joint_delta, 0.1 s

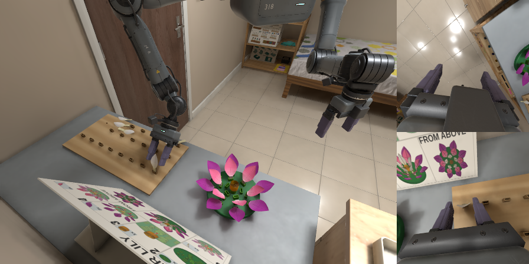R joints 54 84 -116 106 12 -53 -59, 363 -588 871, 52 -52 -67, -70 -71 1, 46. L joints 24 -13 -25 88 -2 -115 30, 500 -4 990, 0 0 -100, 0 -100 0, 94. Torso joints 519. Base. Camera 847 -549 1421, -72 18 -67, 26 97 -2

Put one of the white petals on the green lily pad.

R546531564495231613634500 B500500500
